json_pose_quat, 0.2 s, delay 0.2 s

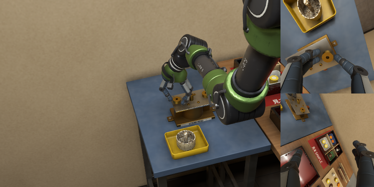R 583 69 311, 58 33 -75, 81 -11 58, 126, tips 0 -75 146, 12 74 147, -12 74 147. L 559 433 99, -1 -3 -100, 26 97 -3, 35, tips 0 26 146, 12 -26 147, -12 -26 146. Base. Camera -458 371 965, 76 15 -63, 10 -99 -11
{"right": {"position": [0.583, 0.069, 0.311], "rotation": [0.096, 0.660, 0.662, 0.342], "gripper": 0.126, "thumb": [0.000, -0.075, 0.146], "index": [0.012, 0.074, 0.147], "middle": [-0.012, 0.074, 0.147]}, "left": {"position": [0.559, 0.433, 0.099], "rotation": [0.002, -0.131, -0.991, 0.017], "gripper": 0.035, "thumb": [0.000, 0.026, 0.146], "index": [0.012, -0.026, 0.147], "middle": [-0.012, -0.026, 0.146]}, "base": [0.000, 0.000, 0.000]}

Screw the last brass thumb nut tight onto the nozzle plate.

{"left": {"position": [0.560, 0.434, 0.099], "rotation": [-0.007, 0.378, -0.926, 0.013]}}
